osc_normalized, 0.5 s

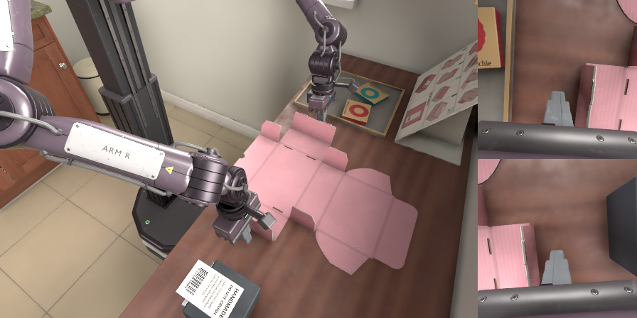R 487 -240 39, 21 3 -98, -3 -100 -3, 0. L 500 232 37, 21 -3 -98, -2 -100 3, 0. Base. Camera 628 -494 679, -34 54 -77, 85 52 -1

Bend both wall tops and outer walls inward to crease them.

[0.002, 0.196, -0.132, 0.000, 0.000, 0.000, 1.00, -0.004, -0.199, -0.130, 0.000, 0.000, 0.000, 0.99, 0.000, 0.000, 0.000]
